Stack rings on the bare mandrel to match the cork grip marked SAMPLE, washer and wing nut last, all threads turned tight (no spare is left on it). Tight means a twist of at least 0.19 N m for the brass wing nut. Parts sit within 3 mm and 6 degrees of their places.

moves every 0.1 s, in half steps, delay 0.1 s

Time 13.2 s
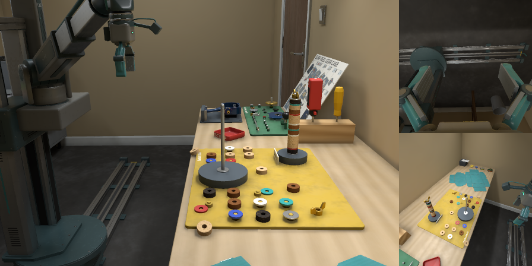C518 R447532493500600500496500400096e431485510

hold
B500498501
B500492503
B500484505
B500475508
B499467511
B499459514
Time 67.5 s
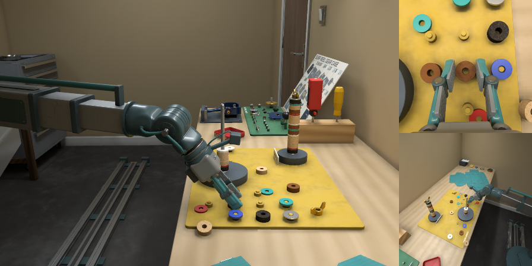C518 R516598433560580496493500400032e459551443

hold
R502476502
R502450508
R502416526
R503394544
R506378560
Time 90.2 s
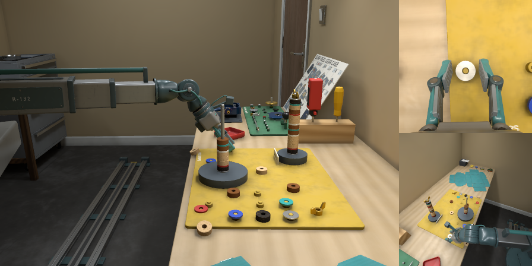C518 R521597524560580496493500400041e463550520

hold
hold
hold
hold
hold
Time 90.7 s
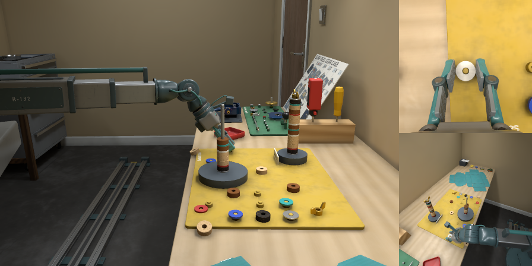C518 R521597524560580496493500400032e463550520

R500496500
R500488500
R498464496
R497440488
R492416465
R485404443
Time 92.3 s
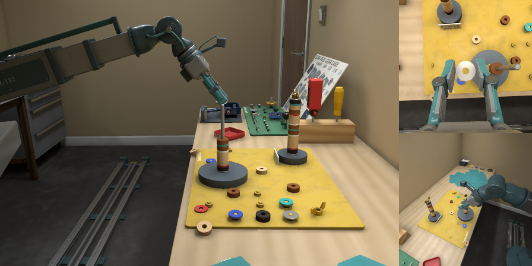C518 R512547487560580496493500400032e454508488

R500474404
R503492424
R505502454
hold
hold
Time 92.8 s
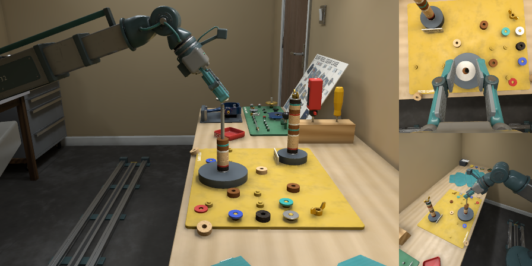C518 R512544472560580496493500400032e454505476

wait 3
R500504500
R500508500
R500512500
R500514500
R500516500
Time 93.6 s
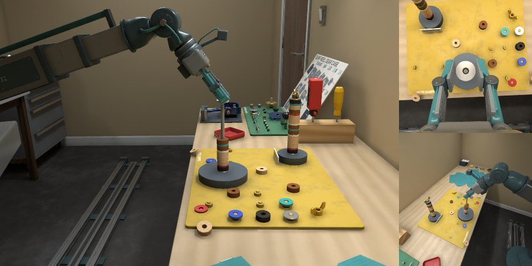C518 R512545472560580496493500400032e454506476

R500520500
R498534500
R498554500
R498580500
R500598500
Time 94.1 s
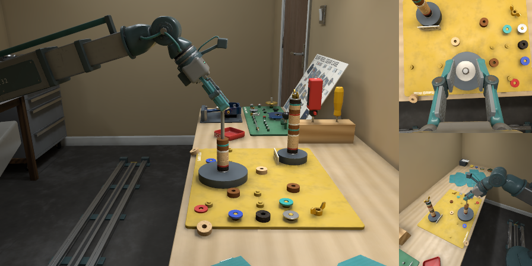C518 R512552472560580496493500400032e454514476

R500596500
R500580500
R500550500
R500526500500500500510
hold
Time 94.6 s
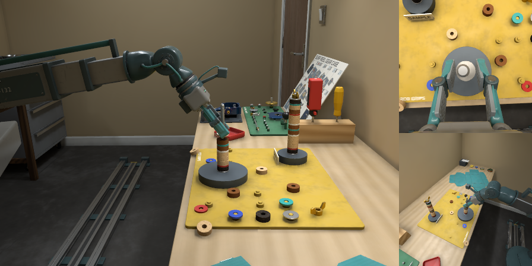C518 R512568472560580496493500400032e453526476

hold
hold
hold
hold
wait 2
R472494502
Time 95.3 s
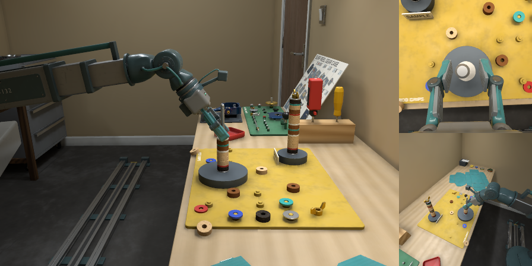C518 R512569472560580496493500400042e453527476

R445488509
R424496535500506494500
R424512566501512486500
R436536594503518478500
R447548609504520474500
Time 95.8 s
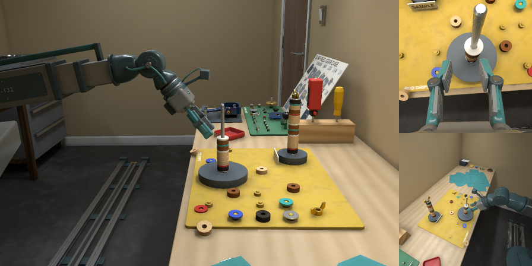C518 R499570481564576493488501401042e438530485

R455554617504520472500
R459556620504522470500
R457556622504522470500
R457556622504522470500
R457554620504522472500
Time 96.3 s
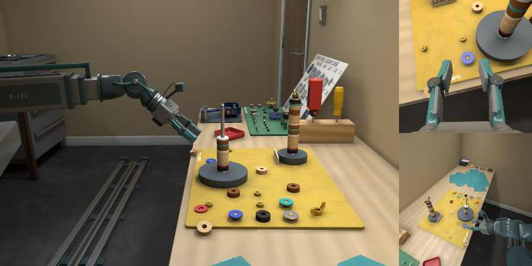C518 R490582506577562483473507404042e422546509

R459552614506520472500
R466544598505518476500
R473534575503514482500
R485520545503508490500
hold
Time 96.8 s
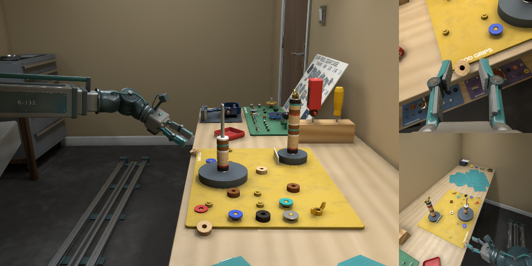C518 R483591525583549474463514408042e414559528

R498504506
R500502500500500500500
hold
hold
hold
R516514495
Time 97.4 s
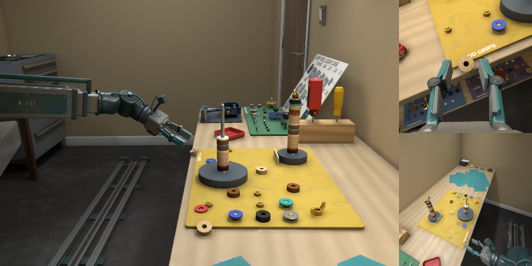C518 R483591526583549474463515408042e414560529

R533528490500500502500
R543542489
R539542492
R524530495
hold
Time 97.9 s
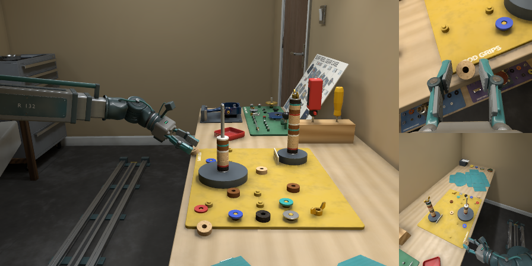C518 R490598524583549474463515408042e420565528

hold
R500502500500500500482
hold
hold
hold
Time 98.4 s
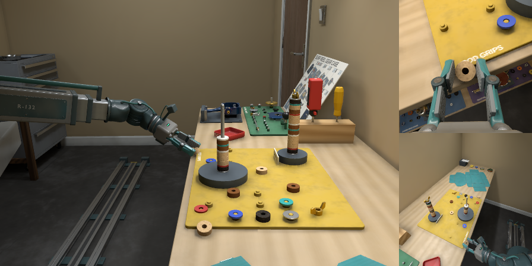C518 R490599524583549474463515408032e421566528

hold
hold
hold
R500500500500500500490
hold
hold
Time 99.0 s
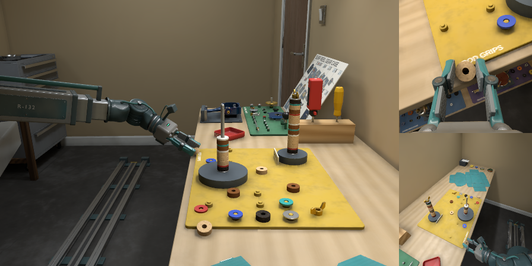C518 R490599524583549474463515408031e421566528

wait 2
R500494500
R500486500
R502462496500500502500
R505436488500498504500
R514412465500494508500
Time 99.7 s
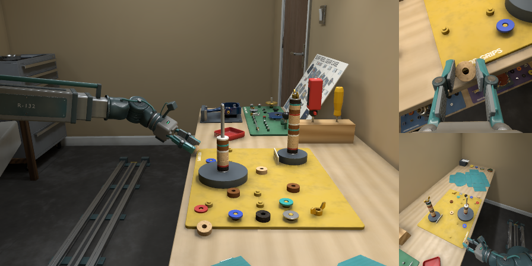C518 R491594523583550474463514408031e421561528

R523398443499490510500
R533392426499488514500
R535390420497486514500
R535390420497486516500
R535390418497486516500
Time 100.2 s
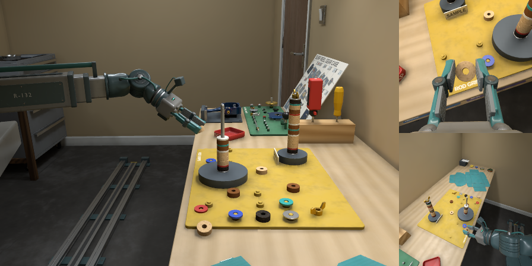C518 R496572509579558481470510405031e428540513

R535392418497486516500
R537394416497486516500
R539402410497484518500
R542410402497482522500
R544428394494478526500
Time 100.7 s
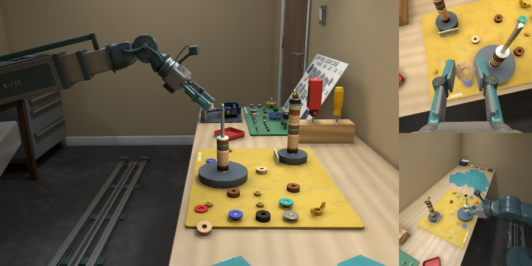C518 R504550491572568488479505402031e439517496

R545444392494476528500
R540468404494478526500
R531484426497484520500
R519496455499490512500
R509498481500496506500
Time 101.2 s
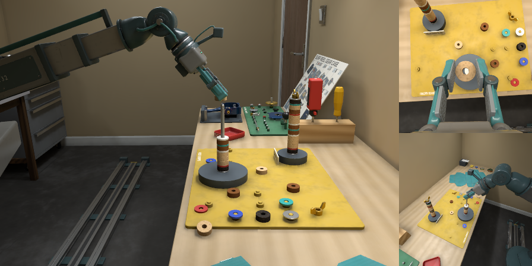C518 R512543473561579496493500400031e453505477

hold
hold
hold
hold
R500504500
R500508500
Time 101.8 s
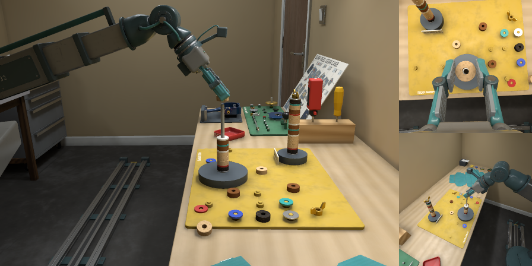C518 R512543472560580496493500400031e454505476

R500514500
R500514500
R500516500
R500520500
R500534500
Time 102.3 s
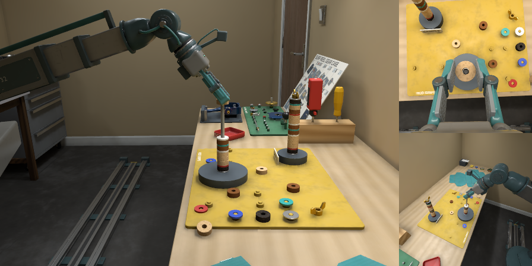C518 R512546472560580496493500400031e454508476

R500554500
R500578500
R498596500
R498596502
R500580500
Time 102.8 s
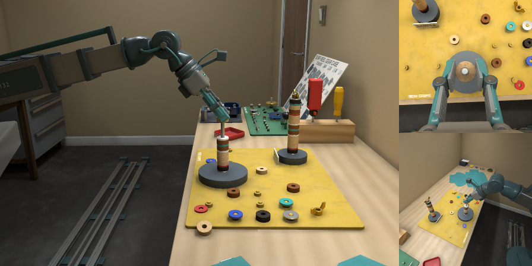C518 R512562472561579496493500400030e453521476

R500548500
R500524500500500502512
hold
R500502500
hold
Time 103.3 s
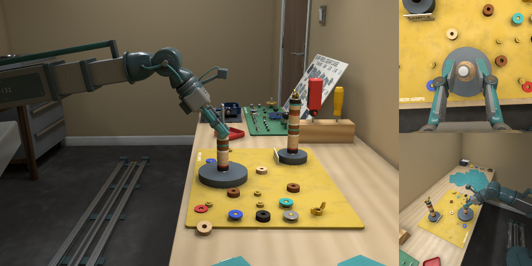C518 R512568472560580496493500400039e453526476

hold
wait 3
R472492502
R449484511
R441478541
R461480576
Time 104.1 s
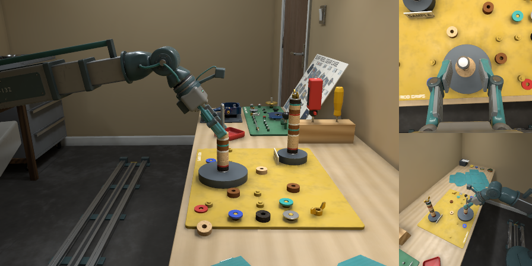C518 R507566473560580496493500400042e447524478

R498490604500504500500
R531504612500508500500
R567528588500516500500
R591552554500524500500
R602570506500530500500
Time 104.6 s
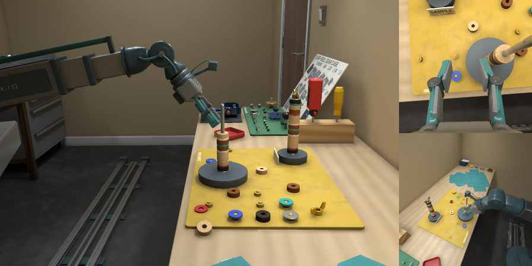C518 R511567492560580492487500401042e454526496

R600578472500530500500
R595580450500530500500
R590578441500530500500
R575566448500526500500
R559550459500520500500
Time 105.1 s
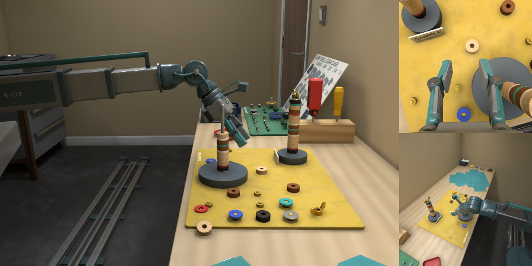C518 R531583486556580479466500406042e476540495

R534530474
hold
hold
hold
R510520497
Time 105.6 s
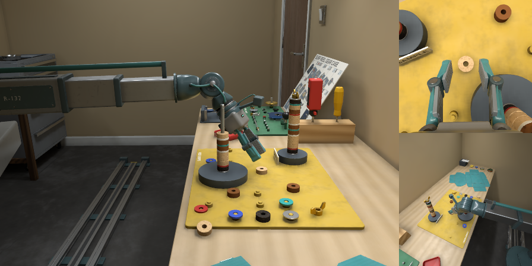C518 R537588481555580476460500408042e481543494

R518540493
R523556491
R516556493
R508538496
hold
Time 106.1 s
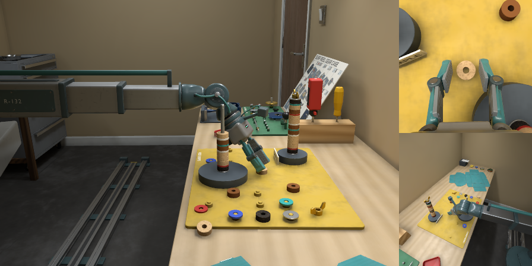C518 R540597480555580476460500408042e484551493

hold
R500500500500500500482
hold
hold
hold
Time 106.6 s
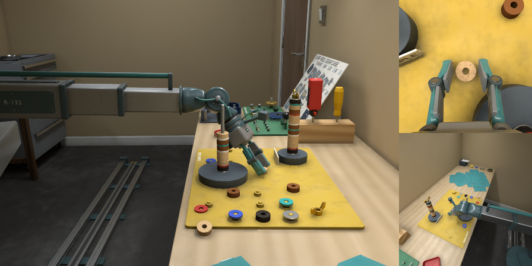C518 R540598480555580476460500408031e484551493

hold
hold
R500500500500500500492
hold
hold
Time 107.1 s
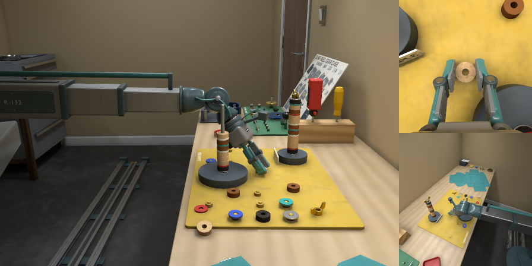C518 R540598480555580476460500408029e484551493

R498478500
R496452500
R488414503500498500500
R478390505500494500500
R469372508500492500500
R463366510500490500500
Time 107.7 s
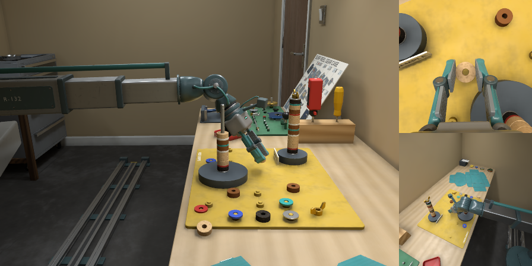C518 R538584481555580477462500408029e481537493

R461366510500488500500
R457366507500486500500
R450370497500484500500
R439378486500480500500
R424398467500472500500
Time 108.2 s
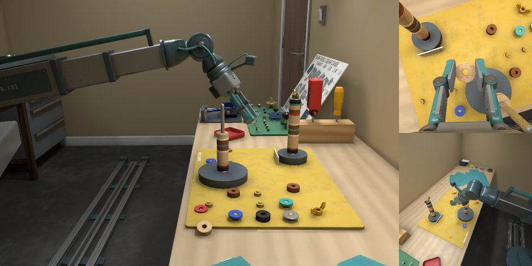C518 R529556482557580482471500404029e471513490

R415422455500466500500
R421454451500468500500
R437478456500474500500
R462494472500484500500
hold
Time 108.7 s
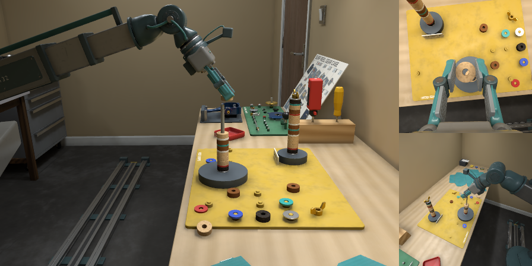C518 R514543474560580494490500401029e457505479

hold
hold
R502504500
R502508498
R502514498
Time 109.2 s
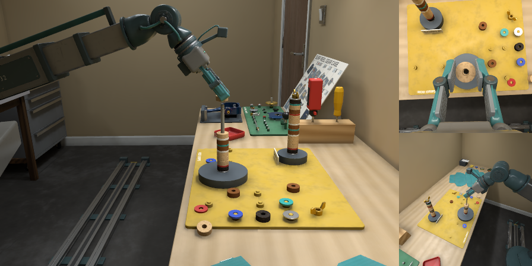C518 R512543472560580496493500400029e455505476

R502514500
R500516500
R500518500
R500532500
R500546500
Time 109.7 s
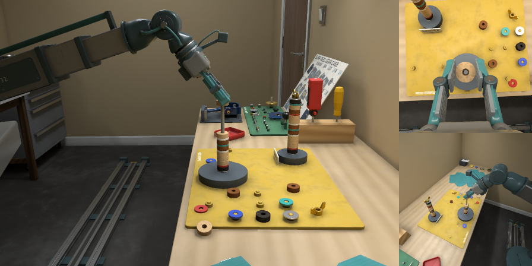C518 R513547472560580496493500400029e455508476

R500568502
R500582500
R500582500
R500566500
R500540500
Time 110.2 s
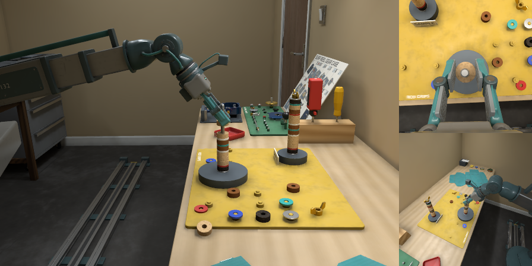C518 R513562472560580496493500400029e454521476

R500522500500500500513
hold
hold
hold
hold
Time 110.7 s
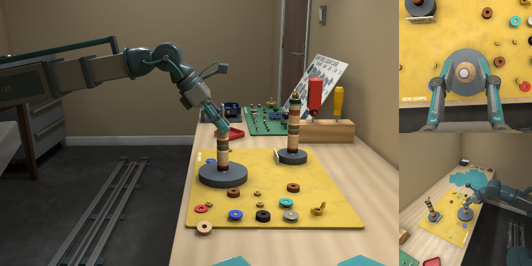C518 R513565472560580496493500400043e454523476

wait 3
R472492502
R444488499500498500500
R426502471500486500500
R430526436500472500500
R446552403500460500500
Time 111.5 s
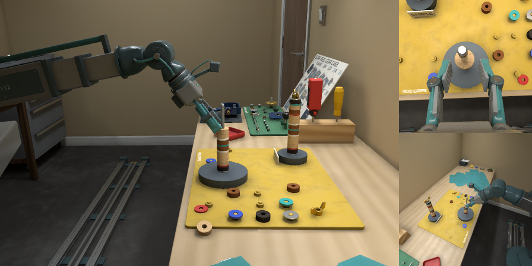C518 R504564470560580498497500400043e444524472

R459564387500454500500
R467570382500454500500
R473572378500456500500
R477572376500460500500
R481570381500464500500
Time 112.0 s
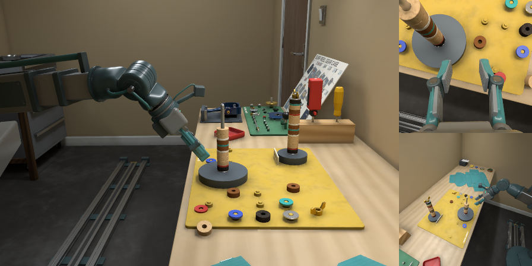C518 R496578447558580517528500404043e440536442

R488560397500472500500
R493548421500480500500
R497528452
hold
hold
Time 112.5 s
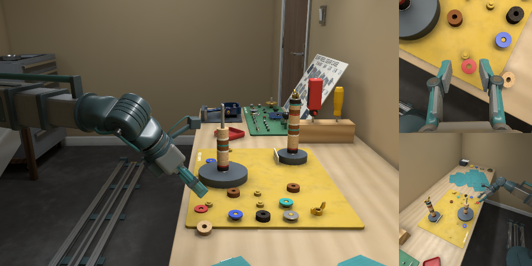C518 R494588429554579527544500410043e441543425

hold
R506514504
R514526507
R517544509
R519550509
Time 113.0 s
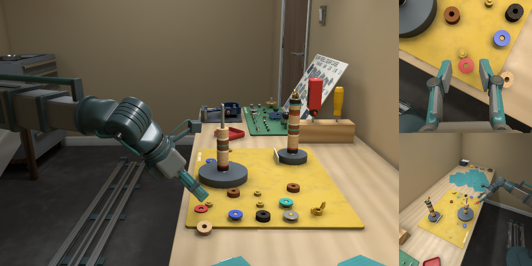C518 R495591429554580527544500410043e442546426

R514544507
R508530504
R502516500
R500508500
hold
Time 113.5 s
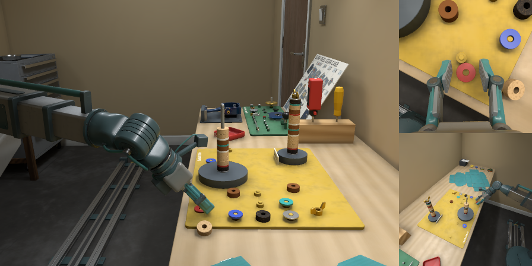C518 R497598430554580527544500410043e444551426

hold
R500500500498500500481
hold
hold
hold
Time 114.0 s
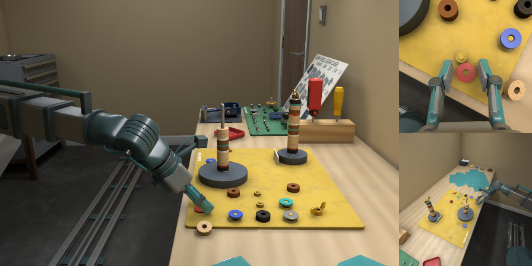C518 R497598430554580526544500410031e444551427

hold
hold
R500502500500500500491
hold
hold
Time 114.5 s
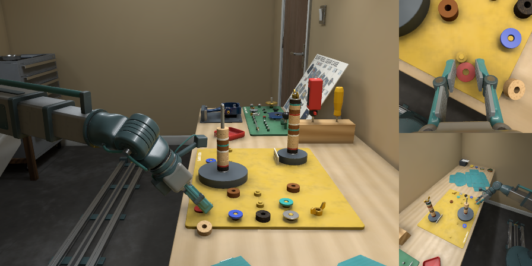C518 R497598430554580526544500410030e444551427

hold
hold
hold
R502482502
R502460506500502500500
R505428522500508500500
